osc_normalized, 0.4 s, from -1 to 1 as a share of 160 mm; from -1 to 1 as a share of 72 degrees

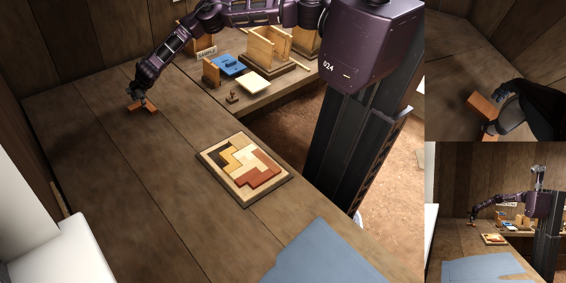R 509 -519 34, 0 0 -100, 5 -100 0, 45, tips 13 11 105, 20 68 106, 5 69 105, -8 34 55, -18 33 50. Base. Camera 826 423 795, -39 -58 -72, -82 57 -1

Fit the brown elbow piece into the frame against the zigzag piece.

[0.006, 0.002, -0.042, 0.003, -0.001, 0.000, 0.34, 0.003, 0.047, -0.006, -0.003, -0.027, -0.003, 0.000, -0.026, -0.003, 0.000, 0.000, 0.000, -0.001, 0.000, -0.006, 0.000, 0.000, 0.000]
